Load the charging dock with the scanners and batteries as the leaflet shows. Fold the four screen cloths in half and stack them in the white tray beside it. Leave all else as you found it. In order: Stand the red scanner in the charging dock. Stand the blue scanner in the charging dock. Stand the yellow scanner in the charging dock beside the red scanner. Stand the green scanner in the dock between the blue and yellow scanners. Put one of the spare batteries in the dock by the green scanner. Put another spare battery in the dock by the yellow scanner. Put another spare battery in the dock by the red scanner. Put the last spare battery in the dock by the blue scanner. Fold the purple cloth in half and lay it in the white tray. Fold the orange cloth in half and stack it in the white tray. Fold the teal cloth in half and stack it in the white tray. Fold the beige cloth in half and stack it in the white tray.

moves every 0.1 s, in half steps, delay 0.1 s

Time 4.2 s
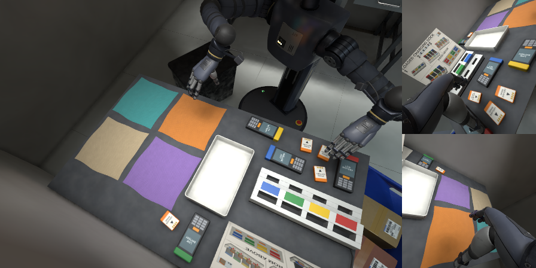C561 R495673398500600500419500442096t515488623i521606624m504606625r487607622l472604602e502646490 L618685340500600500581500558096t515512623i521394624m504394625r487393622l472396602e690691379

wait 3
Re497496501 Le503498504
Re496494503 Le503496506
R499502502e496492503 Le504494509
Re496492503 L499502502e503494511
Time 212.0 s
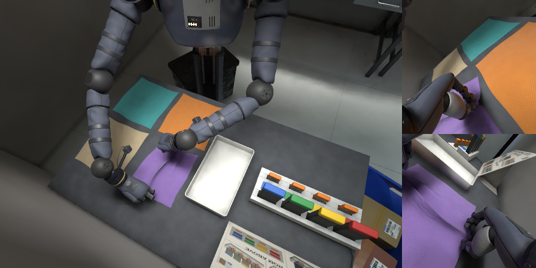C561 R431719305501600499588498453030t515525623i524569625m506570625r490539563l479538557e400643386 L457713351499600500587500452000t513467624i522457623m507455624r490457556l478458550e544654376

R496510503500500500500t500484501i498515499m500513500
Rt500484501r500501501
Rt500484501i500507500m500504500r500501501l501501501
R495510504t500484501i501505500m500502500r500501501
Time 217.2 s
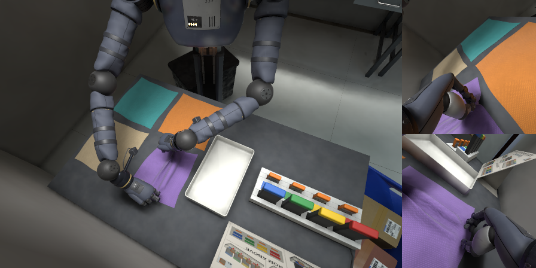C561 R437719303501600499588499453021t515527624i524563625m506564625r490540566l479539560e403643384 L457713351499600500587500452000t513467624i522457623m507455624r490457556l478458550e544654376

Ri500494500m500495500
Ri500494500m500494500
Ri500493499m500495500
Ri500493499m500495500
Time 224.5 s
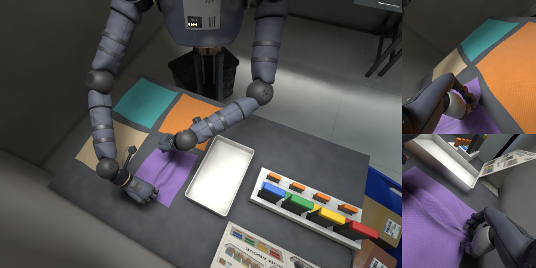C561 R436719304500600500588500453021t515523624i524562626m507556626r490540566l479539559e401643385 L457713351499600500587500452000t513467624i522457623m507455624r490457556l478458550e544654376

Rt500512498i499493498m499495498
Ri499493498m500495498r500500497l501501497
Rt500505499i499493498m500496499r500500497l501500497
Rr500500497
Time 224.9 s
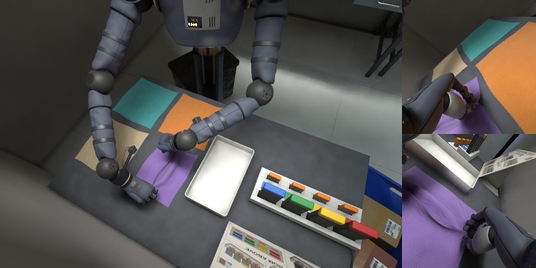C561 R436719304500600500588500453005t515535623i523558625m506552624r490540563l479539557e401643385 L457713351499600500587500452000t513467624i522457623m507455624r490457556l478458550e544654376

Rt500503499r500500497l500500498
Rt500503499i500496499m500497499r500500497l500500498
Rt500503499l500500498
Ri500498500r500501498l500501498
Rt500504499m500497499
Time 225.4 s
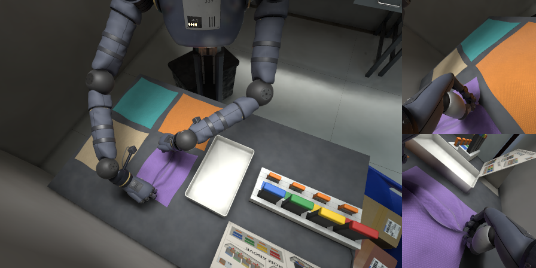C561 R435719305500600500588500453001t516536622i523553624m506551624r490540559l479539554e401643385 L457713351499600500587500452000t513467624i522457623m507455624r490457556l478458550e544654376

Rt500507498i499497499m500495498r499501498l500501499
Rt501508498i499496499m500494498r499501499l500501499
hold
Rt500508498m499494498r500501499l500501499
Rt500509498i499496499m499493498r500501499
hold
Rt500510497i499495498r500501499
R496504503m499492497
R496498503t500511497
R496490503i499495499
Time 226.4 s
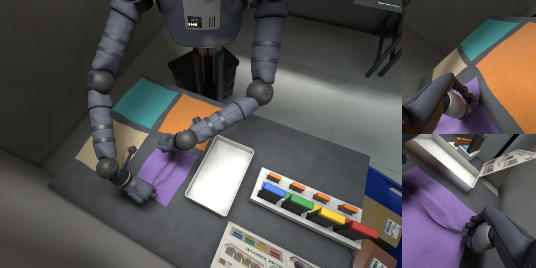C561 R436719304500600500588500453000t516536623i523551624m507550625r490542556l478542551e401643385 L457713351499600500587500452000t513467624i522457623m507455624r490457556l478458550e544654376

R496482503t500512496
R500476500i499494498m498492496
R500472500t500513496i499494498m498491496
R500474500
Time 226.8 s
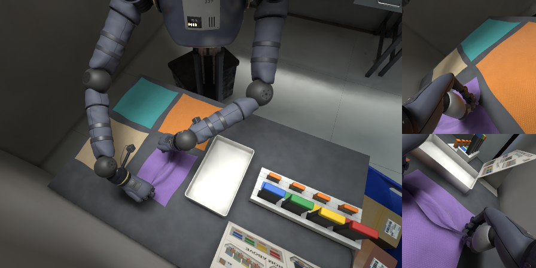C561 R435716305499600500588501453000t516535624i523550625m507549625r490543556l478542551e398641386 L457713351499600500587500452000t513467624i522457623m507455624r490457556l478458550e544654376

hold
Rt500514496i499494498
R500500500t500515495
Rm498491496
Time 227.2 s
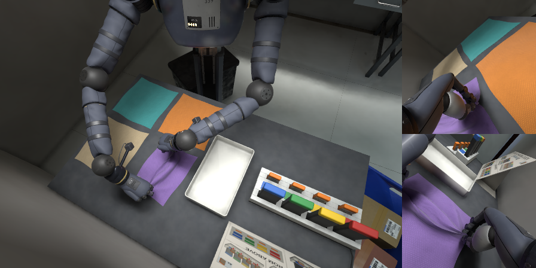C561 R435713305499600500588501453000t516535624i523549625m507548626r490543556l478542551e397640386 L457713351499600500587500452000t513467624i522457623m507455624r490457556l478458550e544654376

hold
hold
Ri498494498
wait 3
R502484501500498500500t500516495 L499484502500498500500
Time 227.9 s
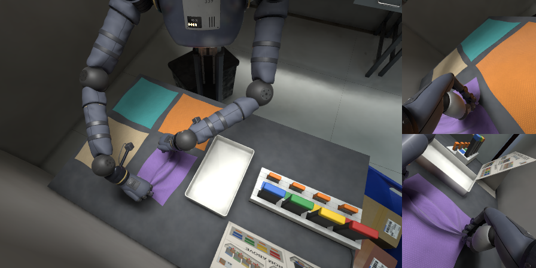C561 R435713305499600500588501453000t516535624i523549625m507548626r490543556l478542551e397640386 L457713351499600500587500452000t513467624i522457623m507455624r490457556l478458550e544654376

R503466499 L495466504500496500500
R506452497500496500500 L497452505500494500500
R511446497i499494497 L501446507501494498500
R518444501497498501500 L511444508
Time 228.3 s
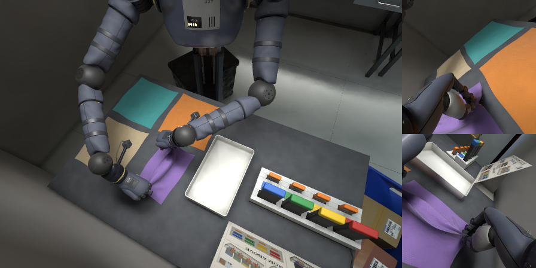C561 R436705304499600500589501455000t516535625i523549625m507548626r490543556l478542551e395637386 L457705352500600500589500455000t513467624i522457623m507455624r490457556l478458550e546653375

R523448508495498502500 L519446511
R531452515495498502500 L532452513
R540458519495500502500 L539460517
R549470520492500502500 L548472517
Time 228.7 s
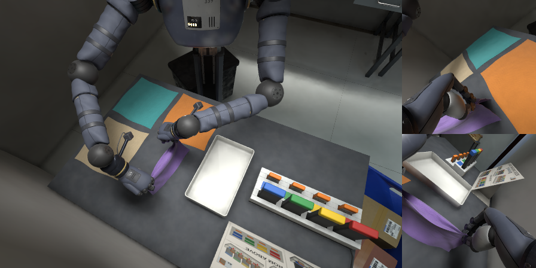C561 R441694306498600497590500456000t516535625i524549625m507548626r490543556l478542551e390633387 L462694354500600500589500455000t513467624i522457623m507455624r490457556l478458550e552652373

R554480518491500504500 L552482517
R557488517491500504500 L555488516
R555492516491500504500 L556492514
R545496513 L543496512
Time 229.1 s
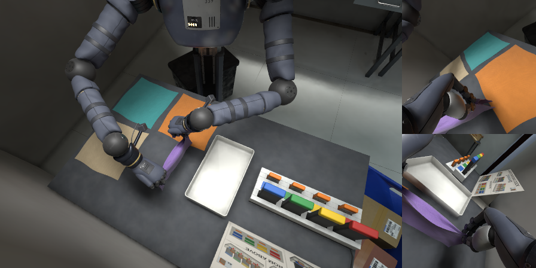C561 R453691310495599490590500455000t516535625i524549625m507548626r490543556l478542551e388632388 L473690358500600500589500455000t513467624i522457623m507455624r490457556l478458550e563652375

R532496508497500501500 L529498509
R516500504 L514500503
L504500500
hold
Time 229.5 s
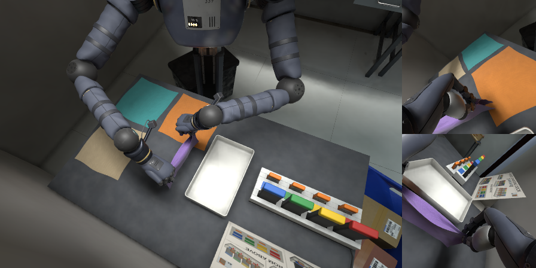C561 R458690311494599488589500455000t516535625i524549625m507548626r490543556l478542551e390632387 L478690359500600500589500455000t513467624i522457623m507455624r490457556l478458550e570652377

hold
hold
R500498500499500502500
hold
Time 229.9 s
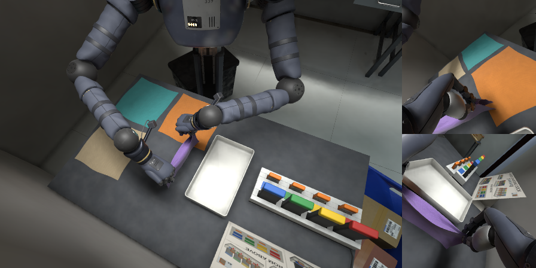C561 R458690311494599488589500455000t516535625i524549625m507548626r490543556l478542551e390632387 L478690359500600500589500455000t513467624i522457623m507455624r490457556l478458550e570652377

hold
hold
hold
hold
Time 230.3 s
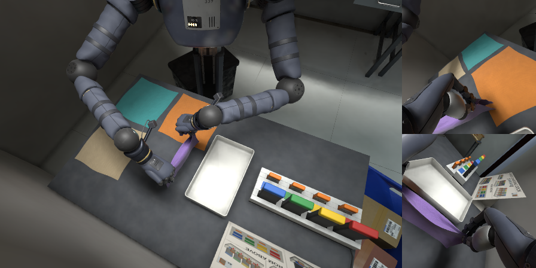C561 R458690311494599488590500455000t516535625i524549625m507548626r490543556l478542551e390632387 L478690359500600500589500455000t513467624i522457623m507455624r490457556l478458550e570652377

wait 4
R512504502497500501500 L513502500
R526506503 L527506501
R538508502496500503500 L537508499
R544510499494500503500 L541510500
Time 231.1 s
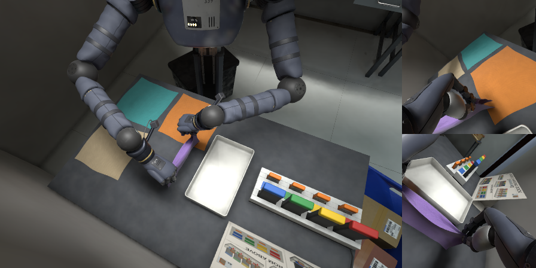C561 R460691311493599487589500455000t516535625i524549625m507548626r490543556l478542551e391633386 L481691359500600500589500455000t513467624i522457623m507455624r490457556l478458550e572652377

R547512498494500503500 L545512497
R544514494495500502500 L544514494
R541514491495500502500 L541514491
R540516490494500503500 L540516490
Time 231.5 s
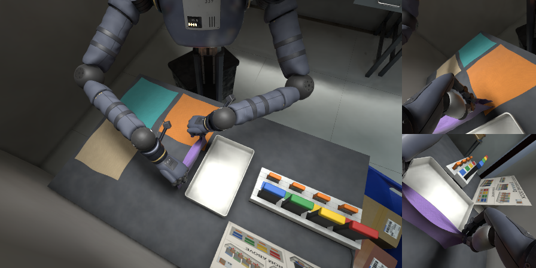C561 R470693310491598483589500455000t516535625i524549625m507548626r490543556l478542551e396635383 L490693359500600500589500455000t513467624i522457623m507455624r490457556l478458550e579652381

R541516488494500503500 L540518485
R539518487495500502500 L538518484
R540518485495500502500 L538518484
R538520484 L536520483
